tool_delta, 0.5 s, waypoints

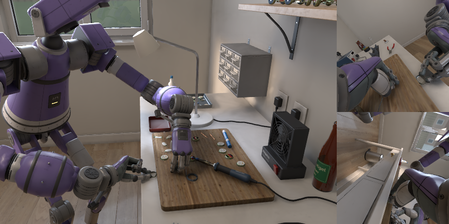R -76 548 739, 91 36 21, -20 -6 98, 0, tips 14 38 124, 16 59 126, 7 44 69, -10 41 61. L 19 526 735, -10 99 -7, -10 6 99, 0, tips 15 -49 115, 25 -46 124, 4 -46 122, -10 -42 60. Camera 1316, 0 40 92, 100 1 0

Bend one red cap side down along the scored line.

R499498513501500500500t502506499i501491497m500500500r500500501 L499506524496500500500t495509503i503493502m499493504r500500500
